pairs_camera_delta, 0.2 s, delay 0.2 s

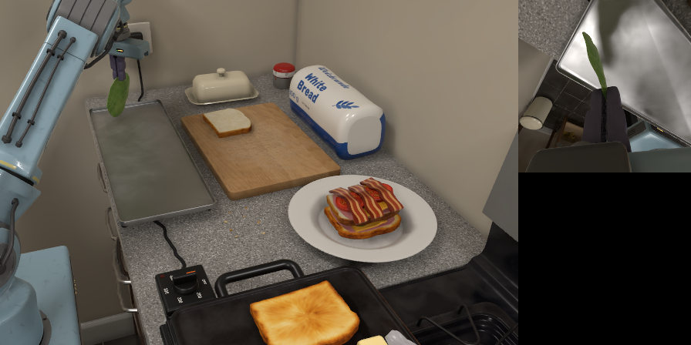R -327 -229 1311, -3 84 54, 94 21 -27, 3. Base. Camera 626, 1 -85 -52

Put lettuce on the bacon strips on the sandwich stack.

position x=+41 y=+9 z=-33 grip=+3 | base forward=+0 left=+0 turn_left=+0.0
